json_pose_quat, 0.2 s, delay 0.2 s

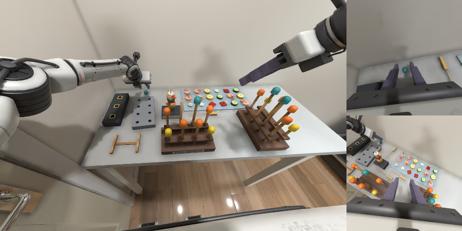R 461 -296 262, 54 19 -82, 33 -95 0, 40. L 778 97 58, 64 -7 -77, -11 -99 0, 40. Camera 149 -9 460, 67 -8 -74, -11 -99 0
{"right": {"position": [0.461, -0.296, 0.262], "rotation": [0.050, -0.940, -0.158, -0.298], "gripper": 0.040}, "left": {"position": [0.778, 0.097, 0.058], "rotation": [0.020, 0.939, -0.049, 0.341], "gripper": 0.040}}

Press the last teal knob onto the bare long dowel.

{"left": {"position": [0.778, 0.099, 0.028]}}
